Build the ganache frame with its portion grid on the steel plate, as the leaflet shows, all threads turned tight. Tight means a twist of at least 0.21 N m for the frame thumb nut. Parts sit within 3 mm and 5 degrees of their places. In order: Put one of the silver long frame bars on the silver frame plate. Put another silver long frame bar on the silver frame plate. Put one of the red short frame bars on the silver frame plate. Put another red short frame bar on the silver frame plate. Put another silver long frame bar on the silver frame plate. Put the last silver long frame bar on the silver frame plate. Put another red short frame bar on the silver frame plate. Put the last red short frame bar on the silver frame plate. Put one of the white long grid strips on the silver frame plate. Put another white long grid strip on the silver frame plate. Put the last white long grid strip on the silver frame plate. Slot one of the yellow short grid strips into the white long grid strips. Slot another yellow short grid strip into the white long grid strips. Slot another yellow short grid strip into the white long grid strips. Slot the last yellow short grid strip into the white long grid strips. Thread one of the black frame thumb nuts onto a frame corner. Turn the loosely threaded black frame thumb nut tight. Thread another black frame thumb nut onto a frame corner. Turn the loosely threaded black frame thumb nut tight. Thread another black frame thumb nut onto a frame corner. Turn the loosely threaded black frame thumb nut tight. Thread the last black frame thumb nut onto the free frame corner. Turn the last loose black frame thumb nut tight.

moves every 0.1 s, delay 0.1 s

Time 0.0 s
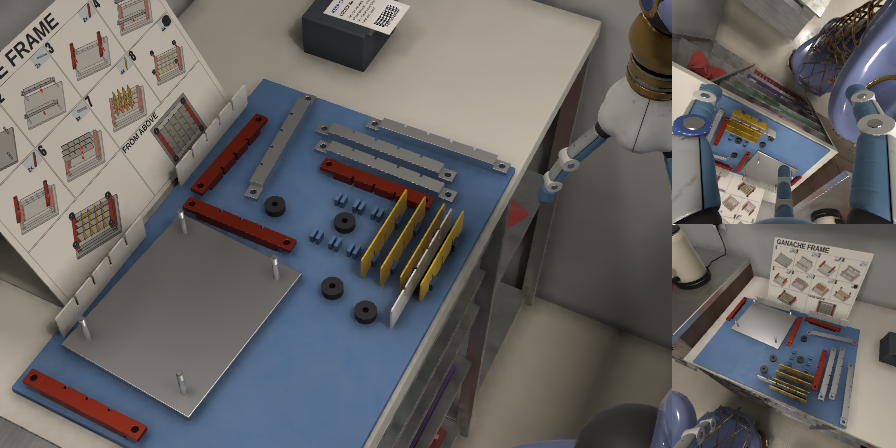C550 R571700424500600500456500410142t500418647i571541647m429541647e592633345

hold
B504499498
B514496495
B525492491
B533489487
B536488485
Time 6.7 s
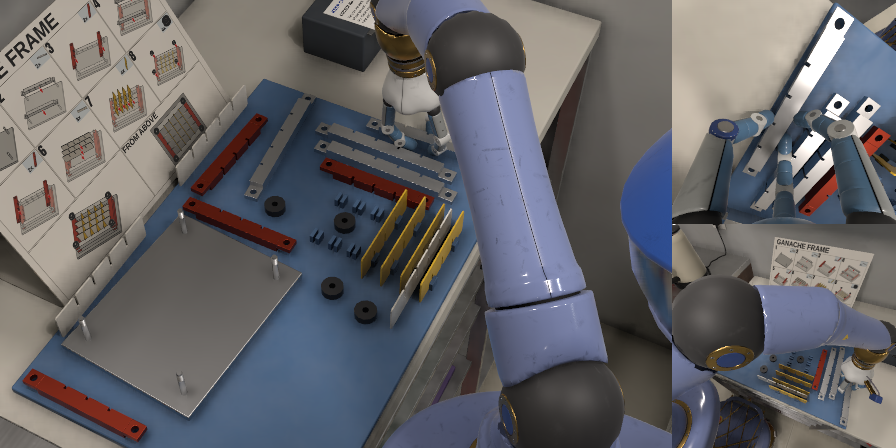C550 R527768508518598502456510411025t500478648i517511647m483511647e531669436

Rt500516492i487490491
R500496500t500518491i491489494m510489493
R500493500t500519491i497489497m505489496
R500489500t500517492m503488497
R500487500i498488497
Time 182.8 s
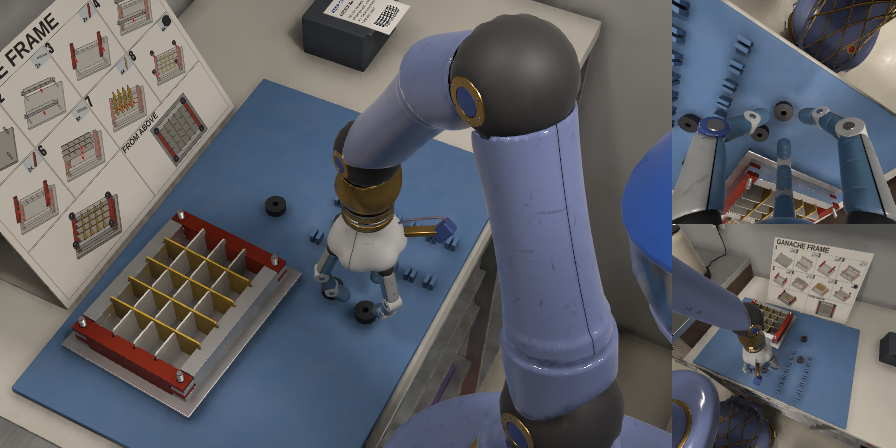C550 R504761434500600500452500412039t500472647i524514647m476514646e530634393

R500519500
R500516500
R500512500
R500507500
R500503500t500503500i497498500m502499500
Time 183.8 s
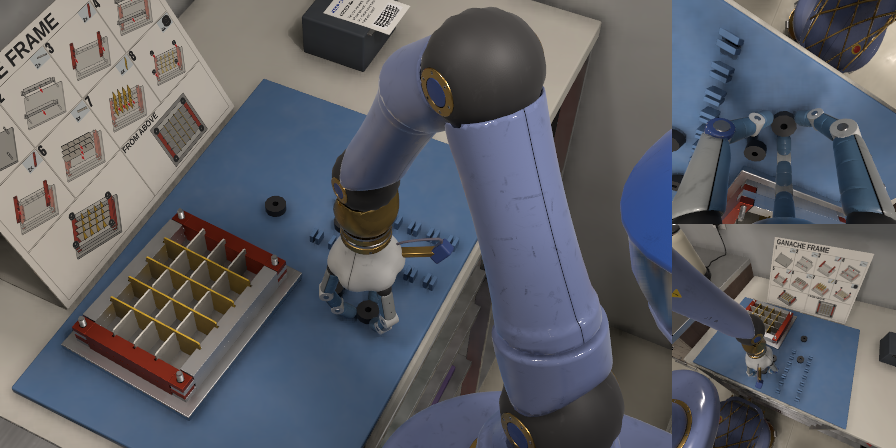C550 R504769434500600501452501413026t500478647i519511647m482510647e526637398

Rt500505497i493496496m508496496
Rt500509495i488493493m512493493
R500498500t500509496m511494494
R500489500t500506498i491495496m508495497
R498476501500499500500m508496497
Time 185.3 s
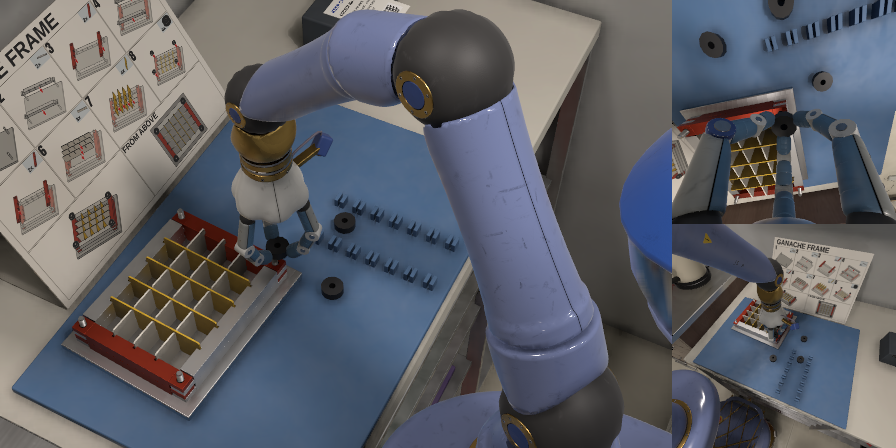C550 R475753447500600499529499404023t500480646i518510646m484509646e521640402

R500500500t500505498i491495496m508496497
hold
Ri492495496
R500501500501500501500
R499502499m507497497
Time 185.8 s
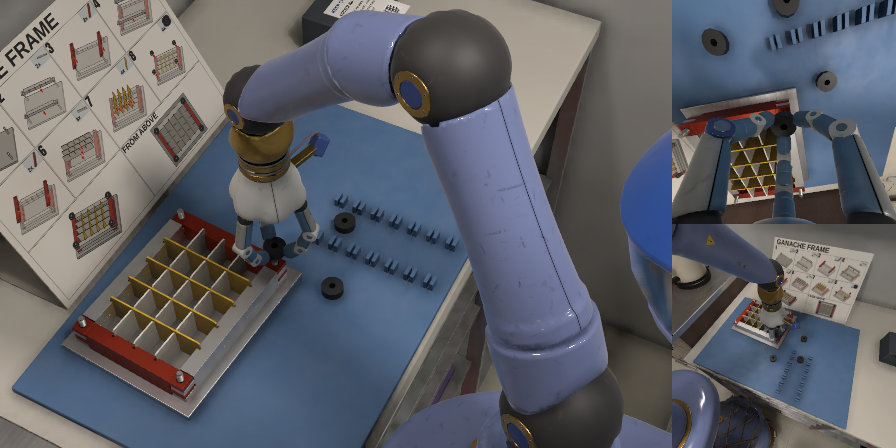C550 R475753448500600500530500404024t500479646i518510646m484509646e520641402

R499503499501500500500i493496497
hold
R499501500t500505499
R499501500
hold
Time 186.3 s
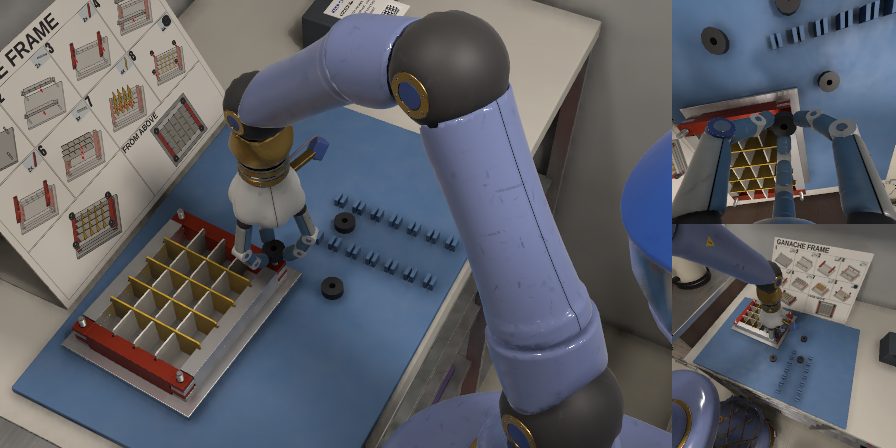C550 R474755447499600501530501404024t500479646i518510646m484509646e520641402

R500500499
R501500499
R502501500
R501501501
R500501501
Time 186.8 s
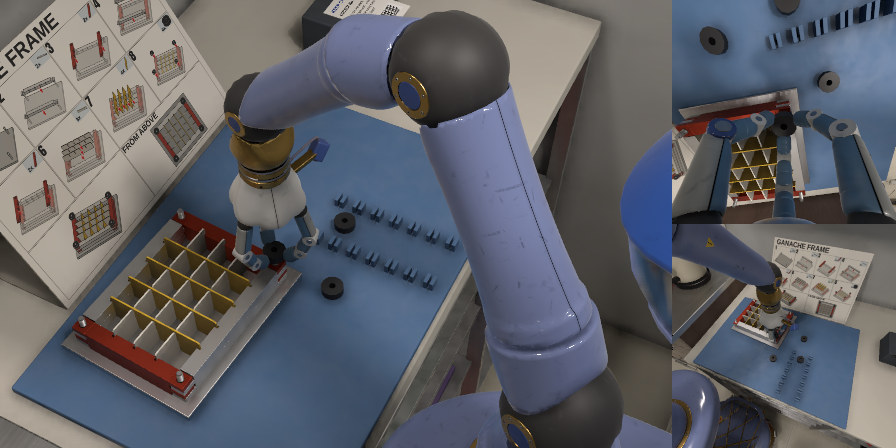C550 R475755447499600501530501404024t500479647i518510646m484509646e520641402

R500502501
R500503500
R500504500
R500505500500504500500
R500503500500524500500
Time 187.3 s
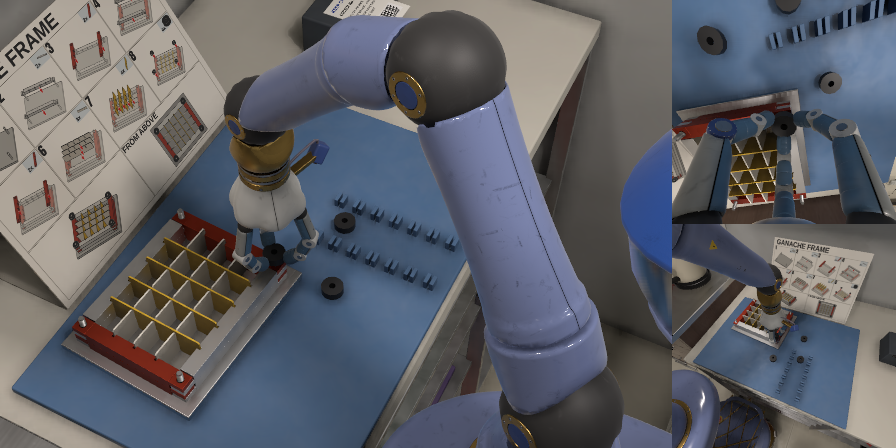C550 R475757447499600501528501404024t500479646i518510646m484510646e519642403

R500501501500545500500
R500500501500556501500
R501500501500559501500t500506497i491495496m508495496
R501500501500559500500i490494495m509494495
R501500501500558500500t500506497m510493495
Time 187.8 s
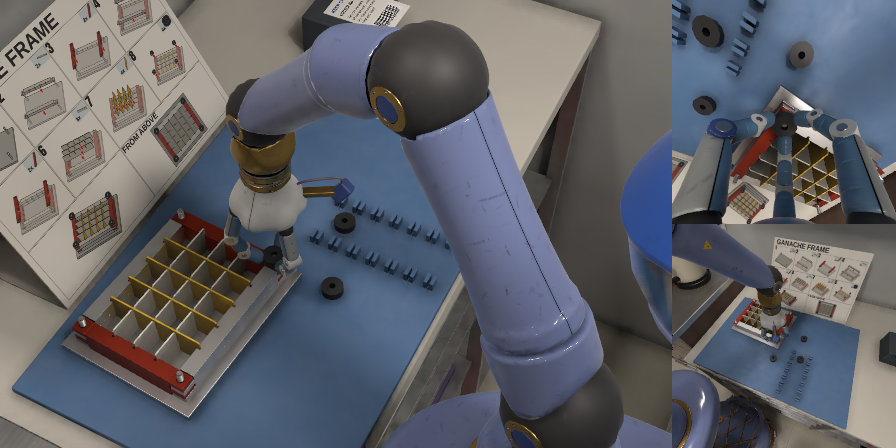C550 R475757448499600501437500423024t500480646i518510646m484510646e514642399

R501500501500558500500
R501500501500559500500i489494495e486502488
R501500500500559500500
R501499500500559500500
R501500500500559500500
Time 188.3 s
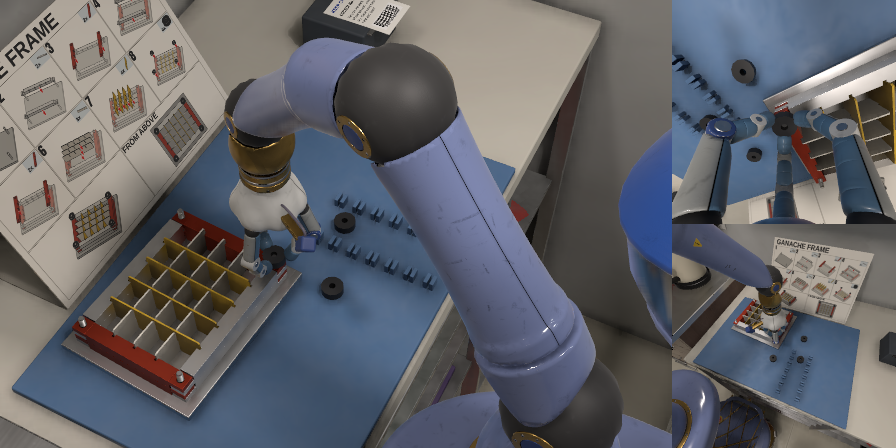C550 R475757448499600501400499508023t500480646i518510646m484510646e509642395

R501500500500558500500
R501499500501559500500
R501500500501559501500
R501500499500559501500
R501499499500559500500e485507487
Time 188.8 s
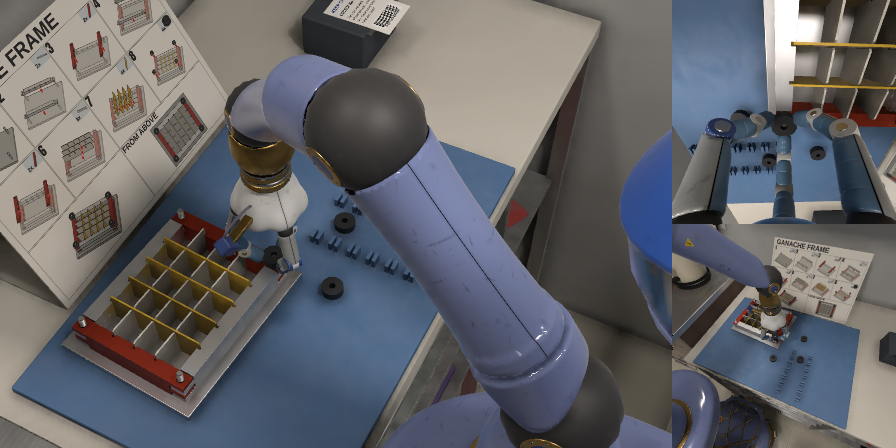C550 R475757448499600501471499596023t500479646i518510646m485509646e502645389

R500499499500558500500
R500500499501558500500
R500500500501558501500
R500499500501559501500
R500499500500559501500t500507497i489496495m509495495
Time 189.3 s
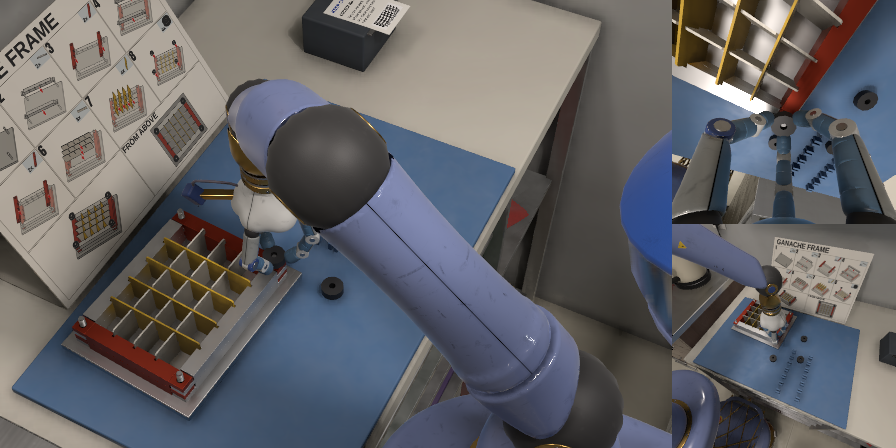C550 R475757447499600501562500578023t500479646i518510646m484509646e495648383

R500499500500559500500e482513487
R500499501500559500500
R500499501501559500500t500506498i492497497m507496497
R500499501501558500500t500502499i498499499m503499499
R500499502501555501500t500499500i501500500m501500500
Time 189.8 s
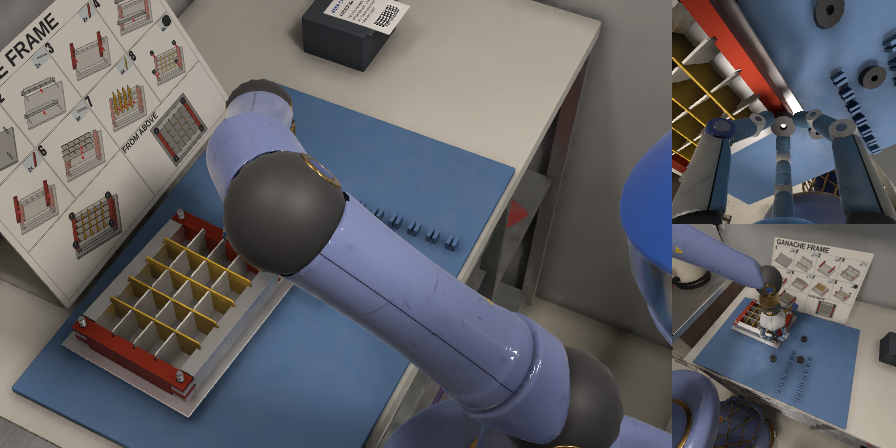C550 R475758447499600501598501482024t500479646i517510646m483509646e487654377

R501499502500535501500i502500500m500501500
R501500501500513500500t500498500i502501500m499500499
Rt500498500i503501500m499500499
Rt500496500i504502500m498500499
Rt500498500
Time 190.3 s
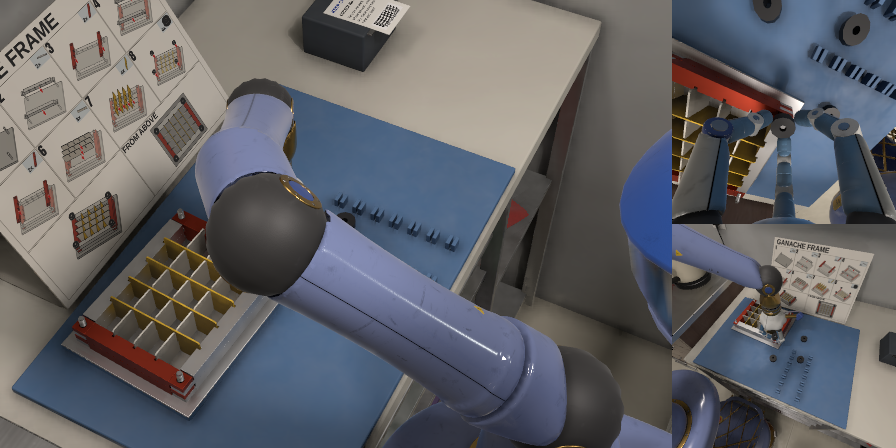C550 R475757447499600501582501443031t500475646i521511646m480511646e483658375

R500500500500497500500
R499500500499478500500e503497503
R499501500499455499500m498502500
R499501500499444499500t500499500i501501500m497502500
R499500499499442500500
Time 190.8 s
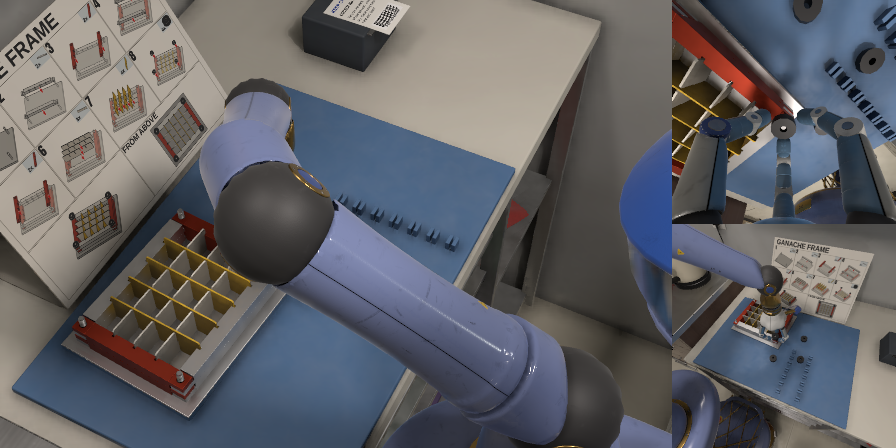C550 R474758447500600500599500483035t500474646i523512646m479512646e485656376

R500499499499441500500
R500499500500441500500
R500499500500441500500
R500499500499441500500e514490510
R501499500499442500500
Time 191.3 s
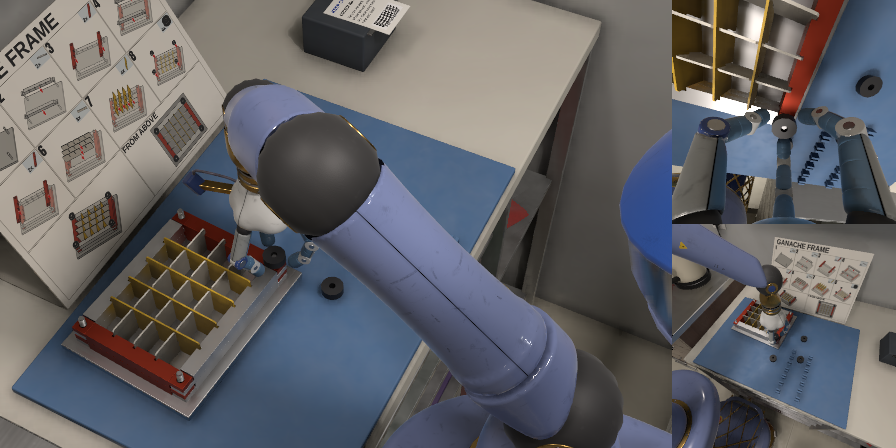C550 R474758447500600500552500585038t500473646i524513646m477513646e495648384

R501499500500442500500
R500500500500442500500
R500500500499441500500
R500500500499441500500
R501499500499442500500e511495509
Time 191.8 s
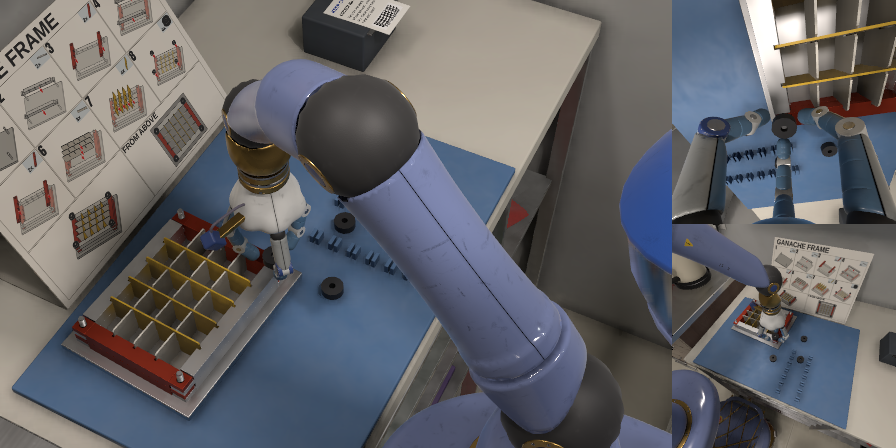C550 R475758447500600501449499586038t500473646i524513646m476513646e503644390

R501499499500442500500
R500500500500442500500
R500500501500441500500
R500500500499441499500
R500500499499442499500
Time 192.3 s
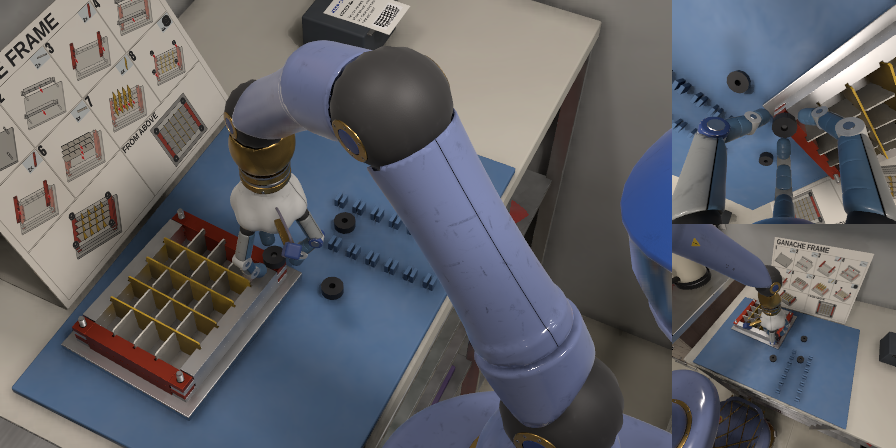C550 R475757447500600501400500506038t500473646i524513646m476513646e508642394

R501500500499442500500
R501500501500442501500
R500500501500442501500e510499508
R499500500500441500500
R499500499500441500500t500501500i499500500m501500500
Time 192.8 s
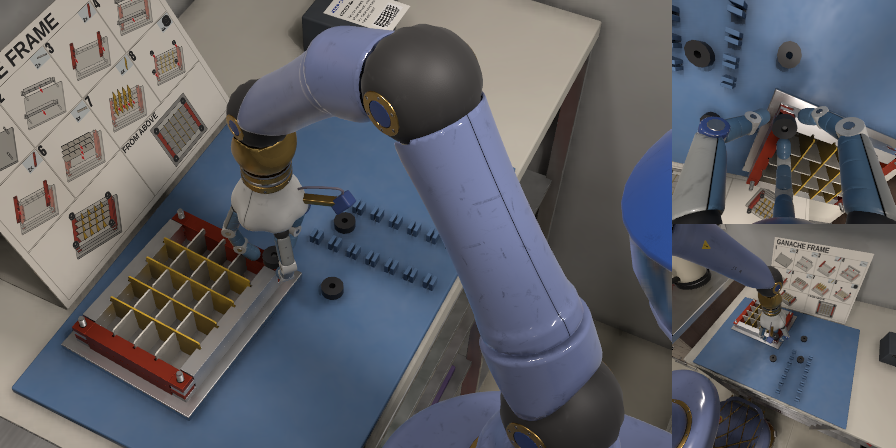C550 R475758447499600501456500410038t500473646i524513646m476513646e515642400

R500500500500441500500t500507500i494497500m506497500
R500500500500444500500t500509500i493496500m507496500
R499500500500463500500t500503499i496497499m504498499
R499500500500486500500t500505498i492495497m508496497
Rt500507496i491495495m510495495
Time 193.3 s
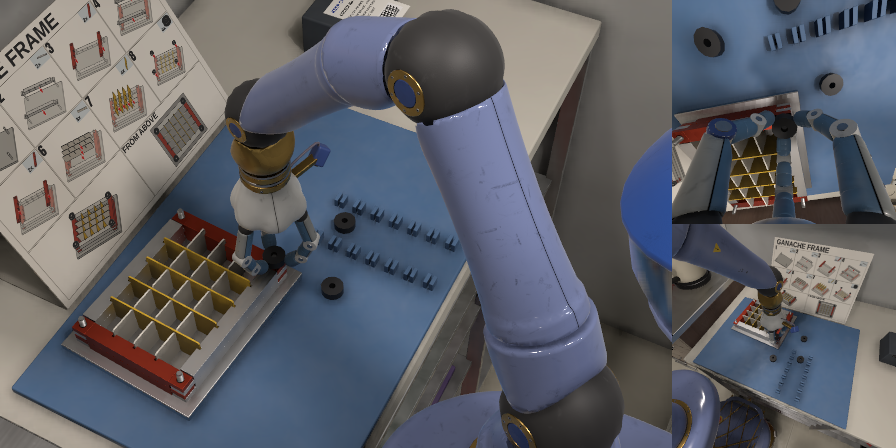C550 R475758448500600501531501405026t500479646i518511646m482510646e519642404

R500499500t500504499i494497498m505497498
Ri495497497m504498498
Rt500503499
Ri494497497
Rt500504498i494496497m505498498
R501498500
hold
Ri493496497m506497497
R500499500
R500499500500511500500t500505498
R501498500500533500500
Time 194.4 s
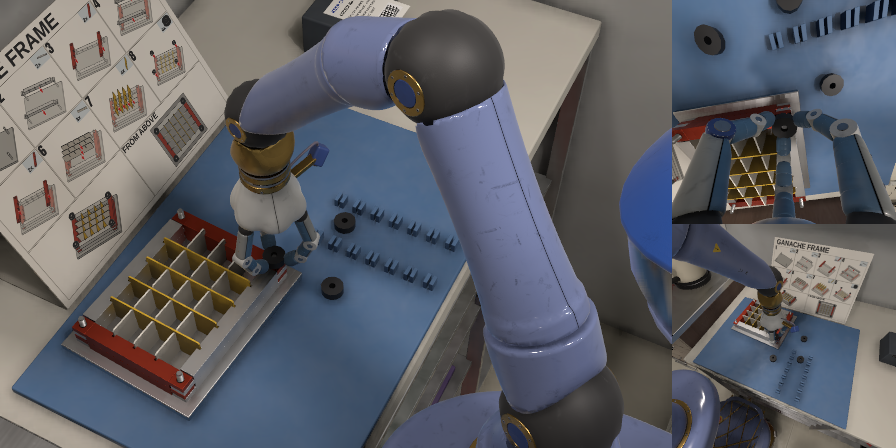C550 R475758448499600501529501404024t500480646i518510645m483510645e519642404

R501498500500551500500i493496497m507497497
R501498500500558500500t500506497i492495496m508496496
R501498500500558500500
R501498499500558500500e487500487
R501498499500559500500
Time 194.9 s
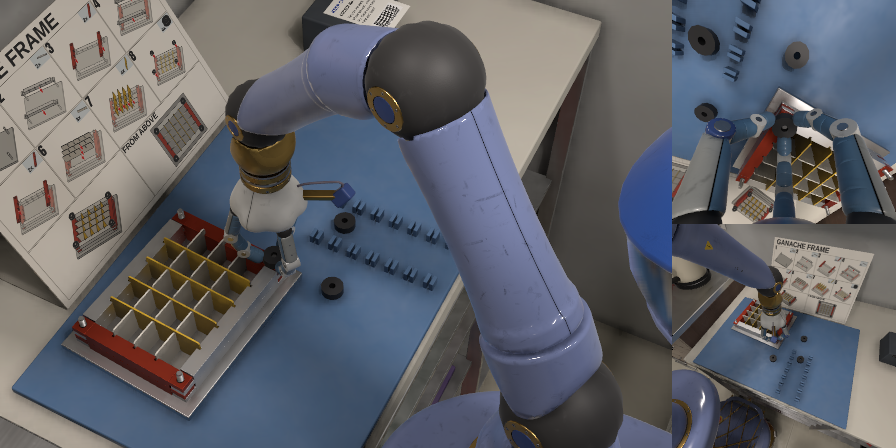C550 R475758448499600501439500420024t500480645i518510645m483510645e515642400

R501498499500559500500
R501498499500558500500
R500498499500559499500
R500498499500559499500
R500499499501559500500
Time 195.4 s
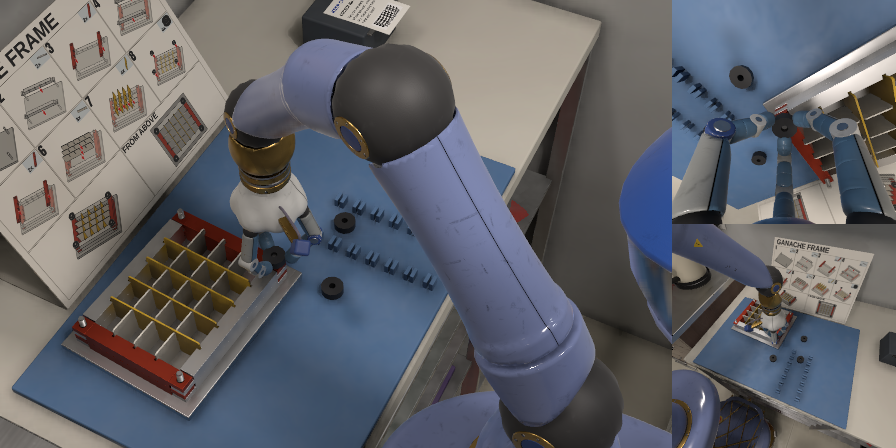C550 R475758447500600500404500527024t500480645i518510645m483511645e507643394

R500498499501558500500t500505498i491496496m507494496
R500498500500559500500
R500499500500559500500
R500498500501558500500e485506486
R500498500501559500500
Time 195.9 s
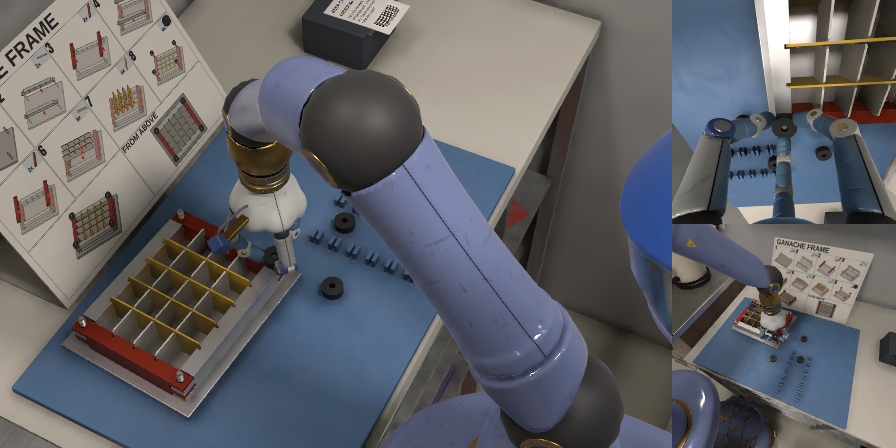C550 R475758447500600500479500598024t500480645i518510645m483510645e500645388

R500499500501559500500
R500499500501558500500
R500499500501558500500
R500499501501559500500
R500499501501559500500
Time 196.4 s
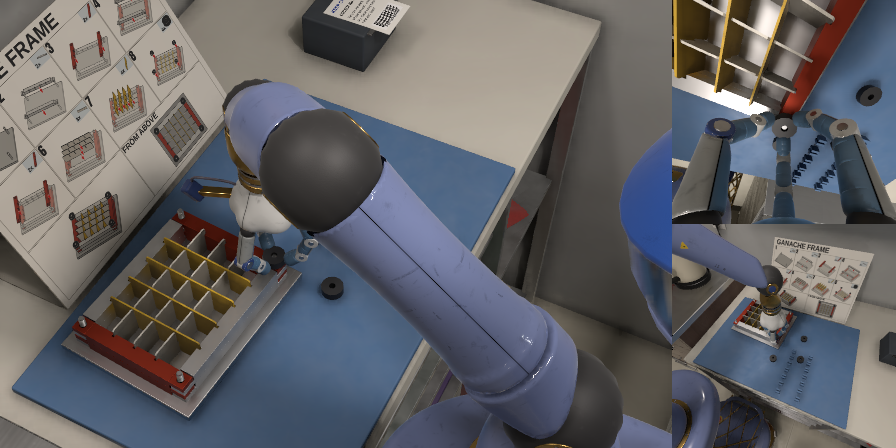C550 R475758447500600500576500565024t500479645i518510645m482509645e493650382

R500499500501559500500e483513487
R500499500501558501500
R500499501501559500500t500503499i495498498m504498498
R501499501500559500500t500501500i499500500m500499500
R501499501500548500500t500499500i501500500m499500500
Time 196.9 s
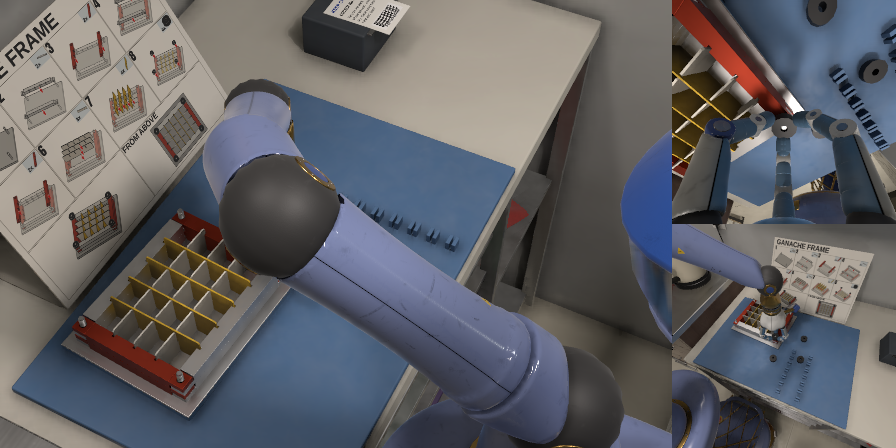C550 R474758447500600500593500463025t500479646i518510646m482510646e484657376

R501499501501525500500t500498500i501501500m499500500
Rt500498500i502501500m499501500
R500500500500500500500t500497500i503502500m499500500
Rt500498500i502501500
R500500500500489500500
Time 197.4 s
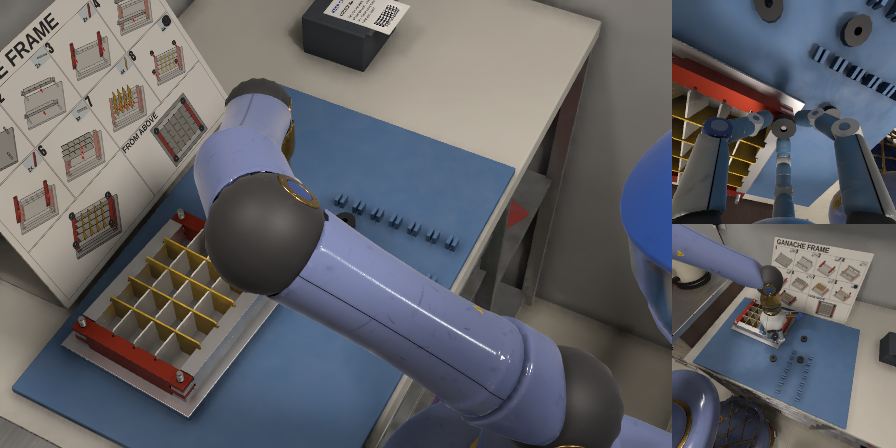C550 R475758447499600500583501444031t500476646i520511646m479511646e483658375

R499500499500467500500e506494504
R500500499499449499500
R500500499499442499500i501501500m499501500
R500499500500441500500t500499500i502501500m498502500
R500499500500441500500t500498500
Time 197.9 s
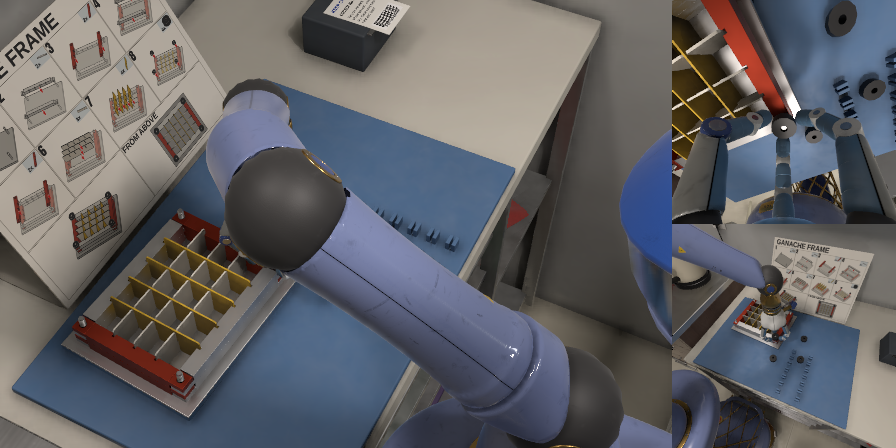C550 R474758447500600500597500526033t500475646i521512646m478511646e489653379

R500499500499441500500t500498501i502501501
R500499500499442500500m499501501e514490511
R501499500499441500500
R501500499499441500500
R500500500499441500500
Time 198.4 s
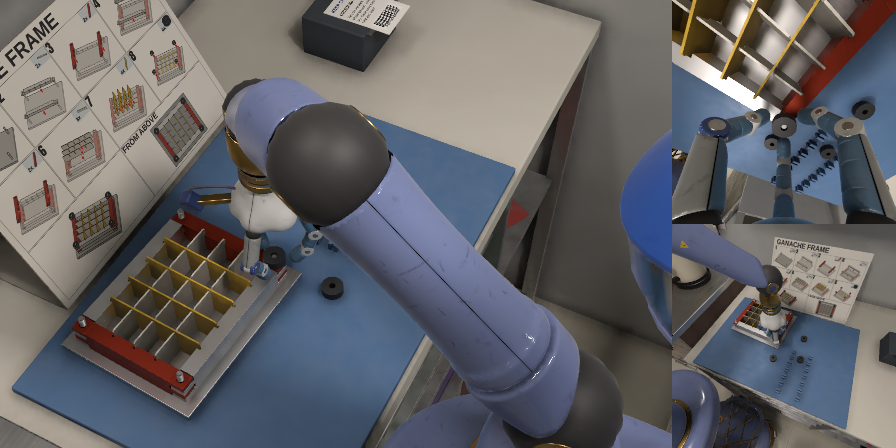C550 R475758447500600500522500598037t500473647i523513647m477513647e497647386

R500499500500442500500
R500499500500442500500
R501500500499441500500
R500500500499442500500e511496509
R500500500499442500500
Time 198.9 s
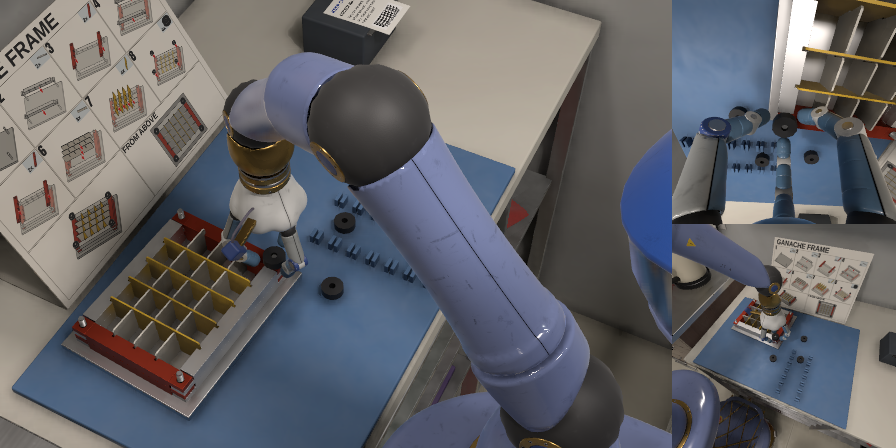C550 R475758447500600501432500574037t500473647i523513647m477513647e504644390

R500500499500441500500
R500499500500441500500
R501499500499441500500
R500500500499441500500
R500500501500441500500
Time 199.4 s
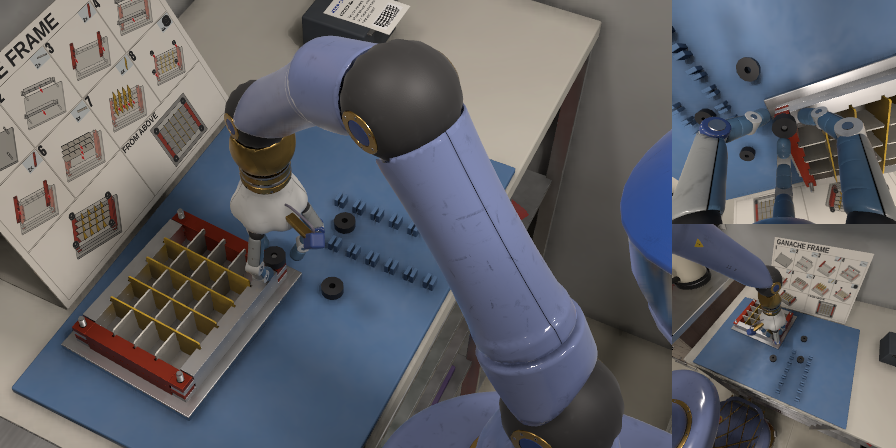C550 R475758447500600501406500465037t500473647i523513647m477513647e511642397

R500500500500441500500
R500500500500442500500e509500508
R500500500500442500500
R500500500500441500500t500505500i495498500m505497500
R500500500499441500500t500511500i491495500
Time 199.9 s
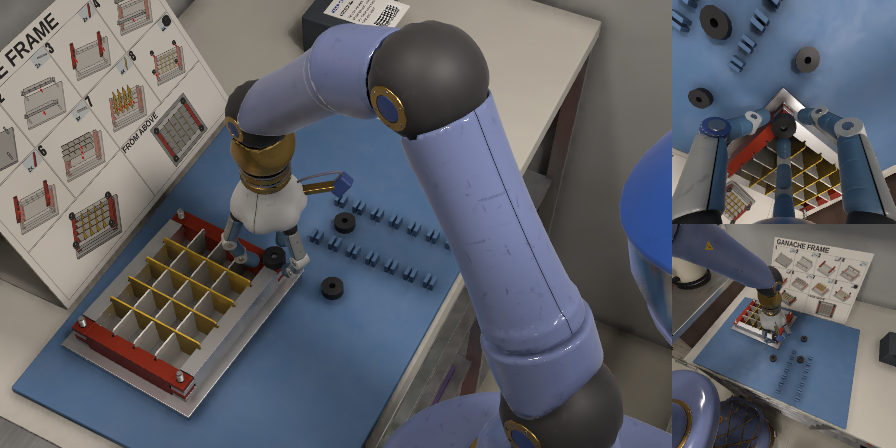C550 R475758447500600501488501401035t500474647i523513647m477513647e517642402

R499500500499453500500t500505500i495497500m505497500
R499500500500475500500t500506500i495497500m506497500
Rt500503499i498498499m502499499
Rt500507497i493496497m506497497
Rt500510496i489494494m509495495
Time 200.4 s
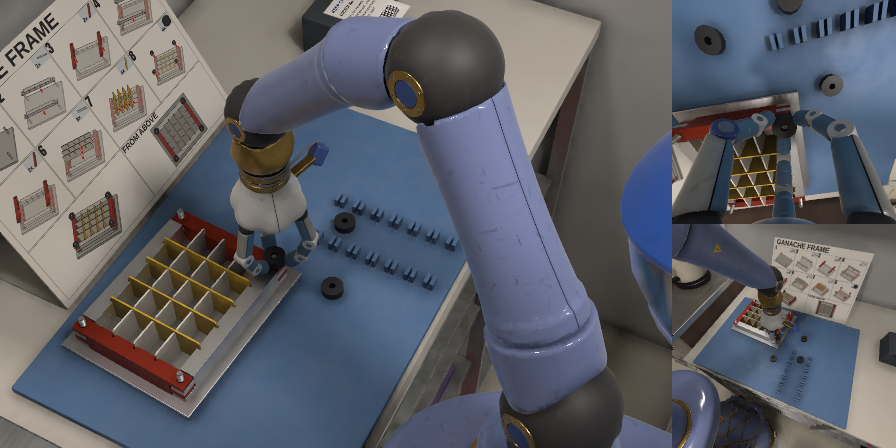C550 R475758448500600501531501405025t500480647i518510647m482510647e519642404

R500500499500511500500t500511495i487493493m511494494
R500499499500534500500
R501499500500552500500
R501499500500559500500m510493495
R501499500500559500500e487499487
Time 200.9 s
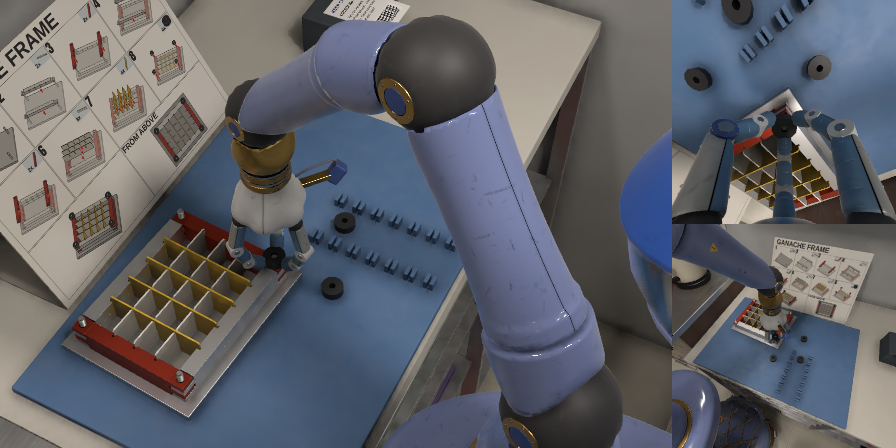C550 R475758448500600500467500405023t500481647i517509646m483511646e516642401

R500499499501559500500
R500499499501559500500
R500499500500558500500
R500499500500559500500
R500499500500559500500
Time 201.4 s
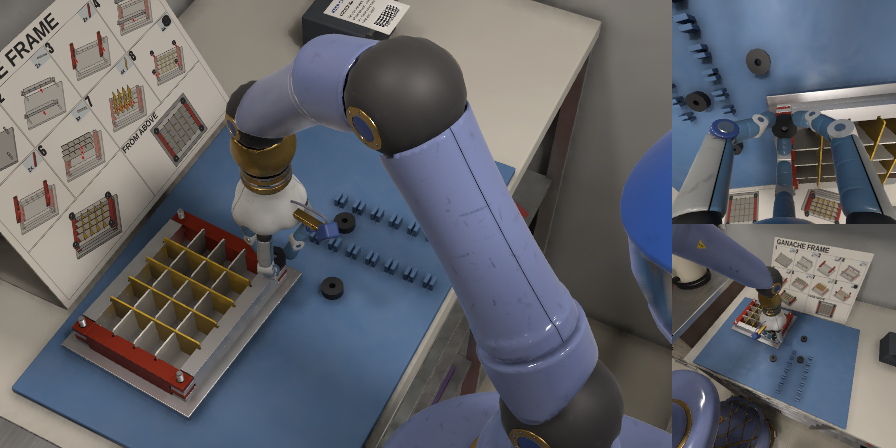C550 R475758447500600501401500484023t500481647i517509646m483511646e510642396

R500499500500559500500
R500499500500558500500
R500499500501559500500
R500499500501559500500i487495495m510491495
R500499500500559500500
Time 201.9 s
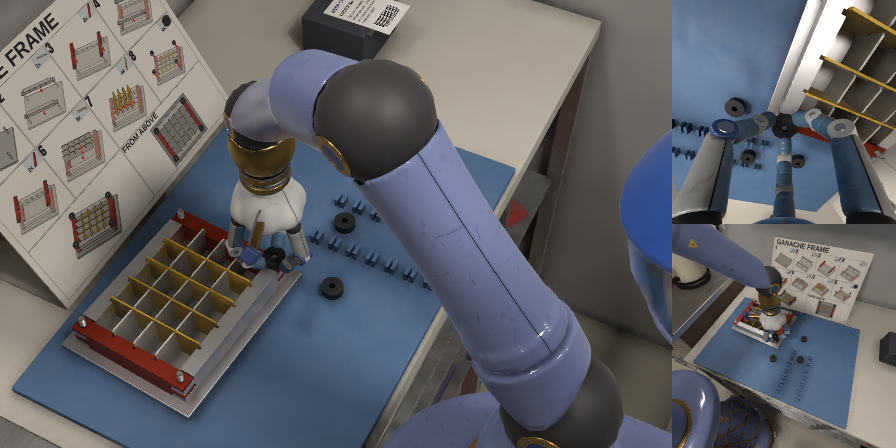C550 R475758447500600501439499580023t500481647i517509647m483511647e504644390

R500499501500559500500e484507487
R500499501500559500500
R500499501501558500500
R501499501501558500500
R501499500501559500500
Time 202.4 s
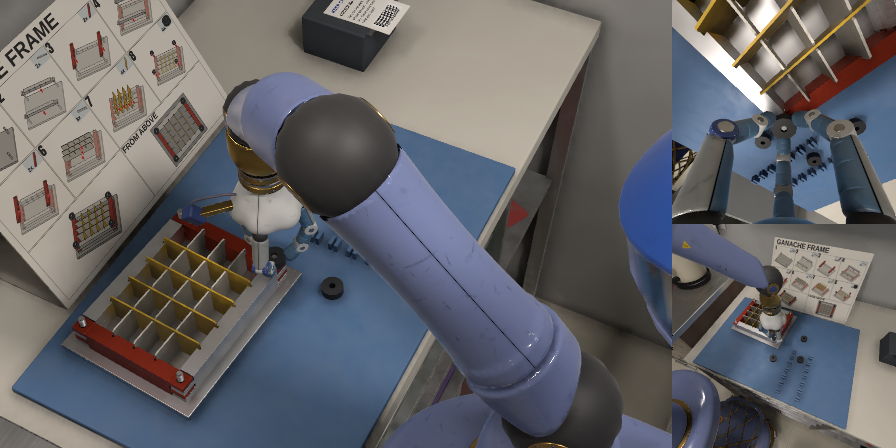C550 R474758447500600500542500591023t500481647i517509647m482510647e496648384

R501500500500559500500
R501500500500559500500
R501500500500559500500e482514487
R501500500500558500500
R500500500501558500500t500506498i493497497m506496497
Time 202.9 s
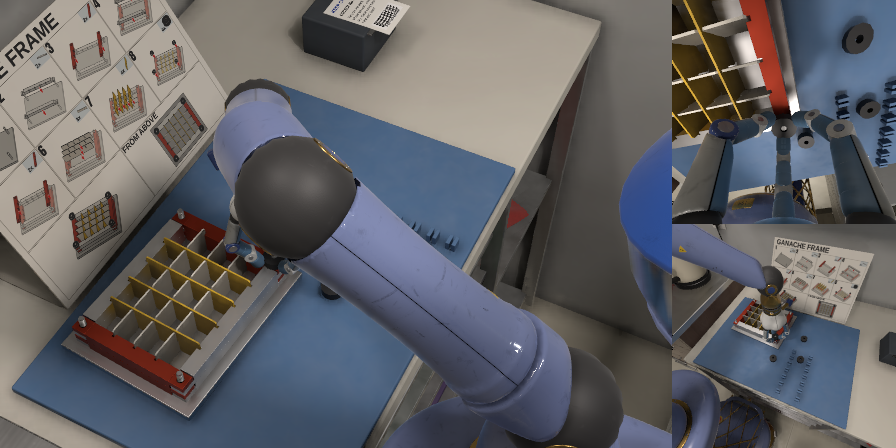C550 R474758447499600500600501506023t500481647i517509647m482510647e487654379

R501499500501559500500t500501500i499500500m501500500
R501499500500548500500t500499500i501500500m499500500
R500500500500525500500t500499500i501501500m499500500
R500500500t500498499i501502499m498500499
R500500500500501500500t500497500i502502500m498501500
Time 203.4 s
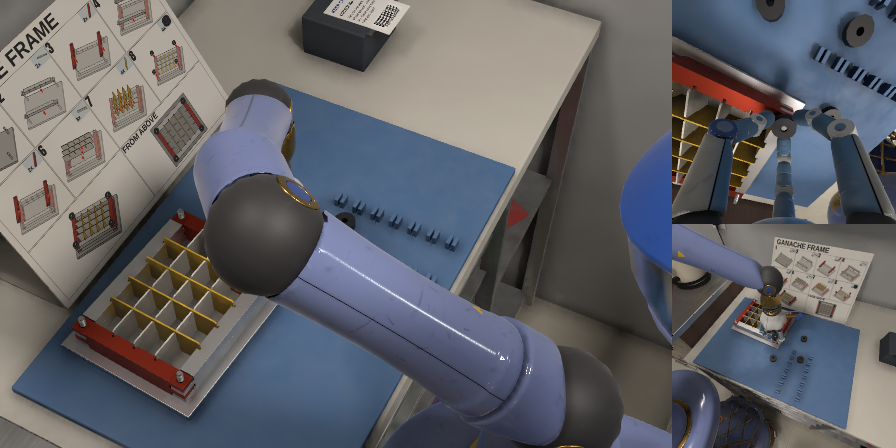C550 R474758447499600500583501444027t500479647i519510647m480511647e483659375

Rt500494500i506504500m495503500
Rt500495500i505503500m496502500
Ri503502500m498502500
hold
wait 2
R500501500500476500500
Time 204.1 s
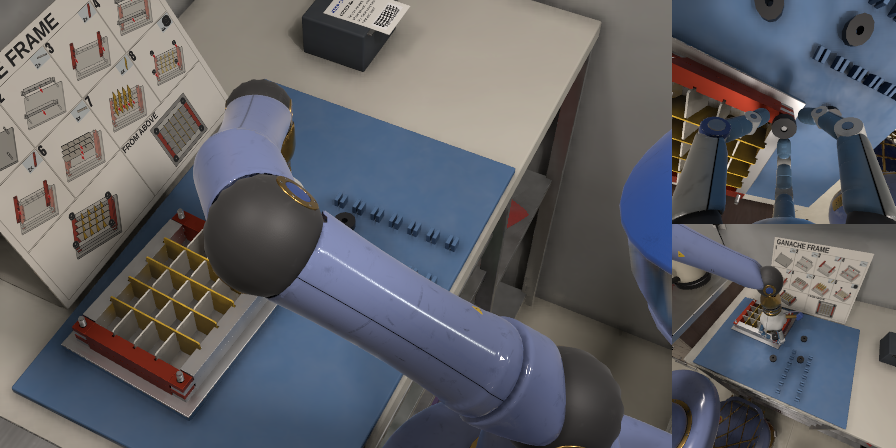C550 R474758447499600500583501444038t500473647i524513647m477514647e483659375

R500501500500452499500
R500500499499442499500e513487509
R500499499499441500500
R500499500499441500500
R500499500500441500500
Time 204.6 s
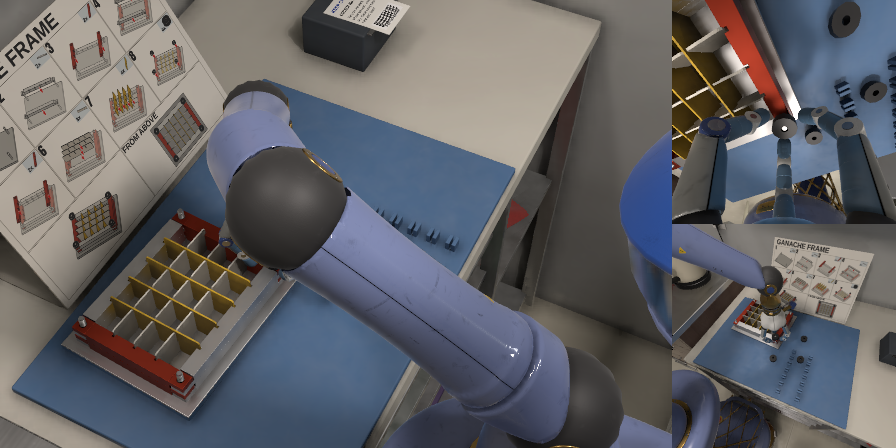C550 R474758447500600500596500528038t500473647i524513647m477514647e490652381

R500499500500441500500
R501499500499441500500e513491510
R501499500499442500500
R500500500499442500500
R500500500500442500500
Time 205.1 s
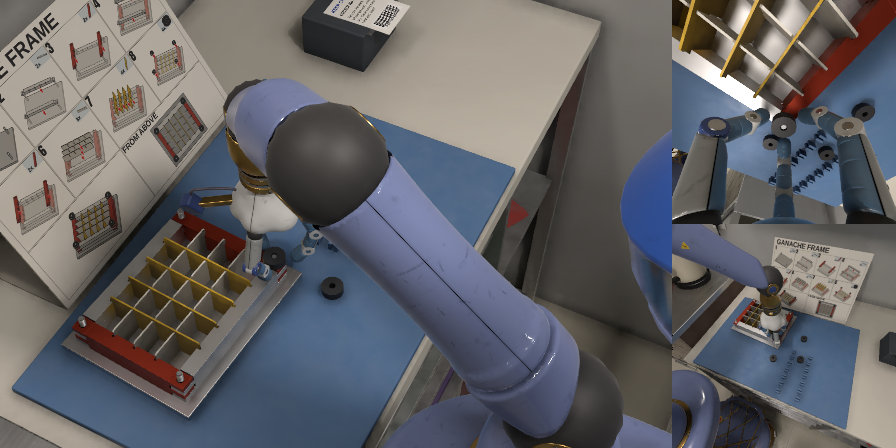C550 R475758447500600500520500598038t500473647i524513647m477514647e498647386

R500500500500442500500
R501499499499442500500
R501500500499441500500
R500500500499441500500
R500500500500441500500
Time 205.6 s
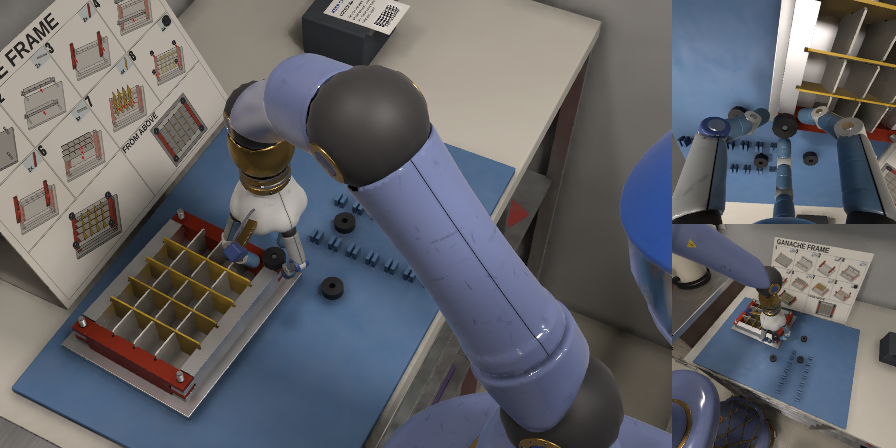C550 R475758447500600501423499564038t500473647i524513647m477514647e506644392

R500499500500442500500e510497508
R501499500500441500500
R500500500499442500500
R501500501499442500500
R500500501500442500500
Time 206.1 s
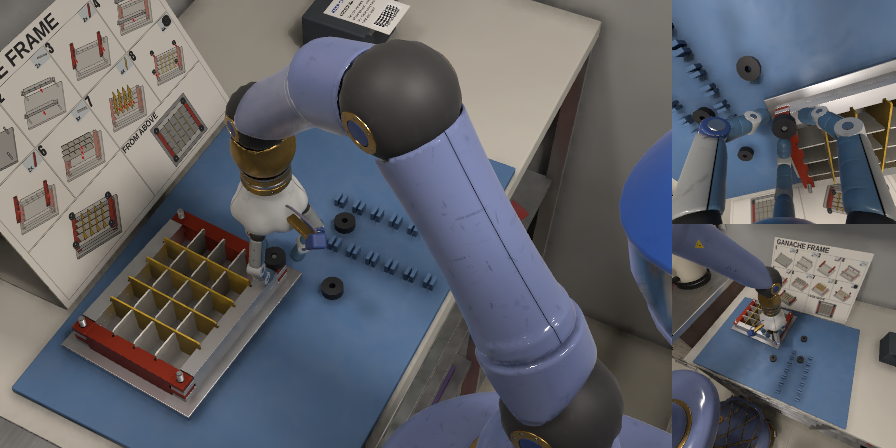C550 R475758447500600501404500473038t500473647i524513647m477514647e511642396

R500500500500441500500
R500500500500441500500
R500500500500442500500t500503500i496498500m503498500e509500508
R499500500500441500500t500509500i492495500m508495500
R499500499500445500500t500502499i497498499m503498499
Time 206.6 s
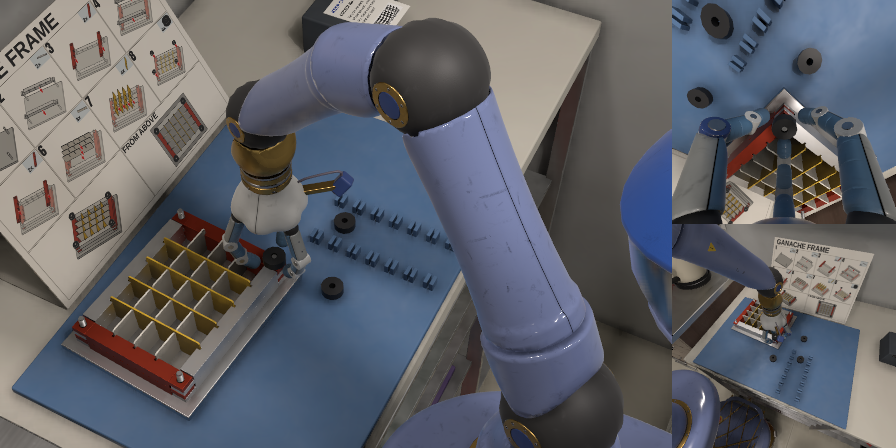C550 R475758448500600501478501402037t500473647i523513647m477514647e516642402

R500500500500466500500t500506498i492496497m508496497
R500500500500487500500t500504500i499499500m504498500
Rt500504500i500501500m499500500
Rt500500499i497498499m502499499
R500500500500505500500t500504497i491495495m508496495
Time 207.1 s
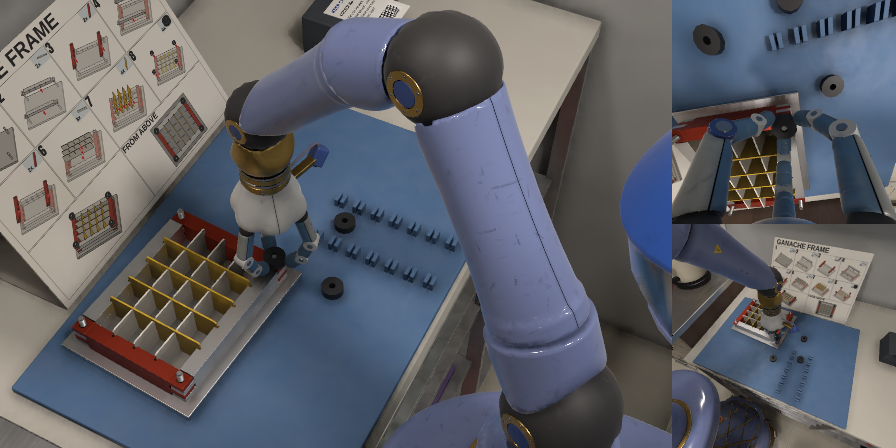C550 R475758448500600501531501405026t500479647i519511647m481511647e519642404

R500500500500524500500t500509495i485491492m515492492
R500499500500546500500t500514494i480489489m520489489
R501499500500557500500
R501499500500559500500t500513494i480491489
R501499500500559500500i480492490m518488490
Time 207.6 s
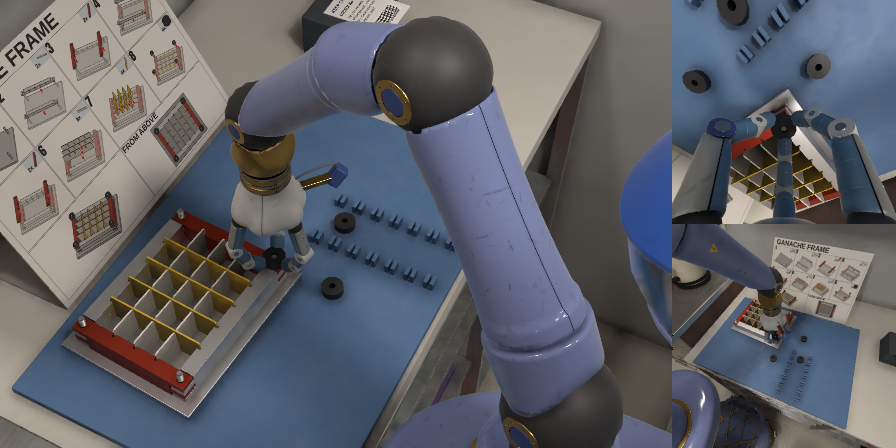C550 R475758447500600501466500406022t500481645i517508646m484511646e515642401

R501499500501559500500e487500487
R500499500501558500500m518488489
R500499500500559500500
R500499500500559500500
R500499500500559500500
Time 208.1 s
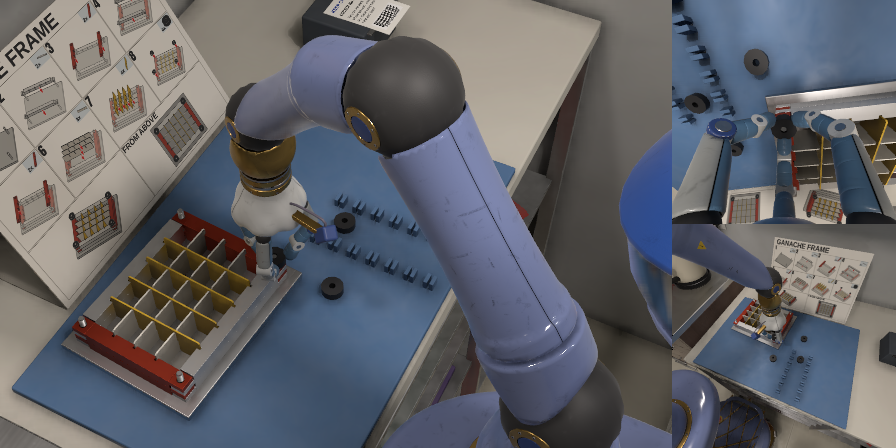C550 R475758447499600501401500486022t500481645i517509646m483510646e509643395

R501499500500559500500
R501499500500559500500i480492489
R500499500501559499500
R501499500501558499500e484506487
R501499500500558500500
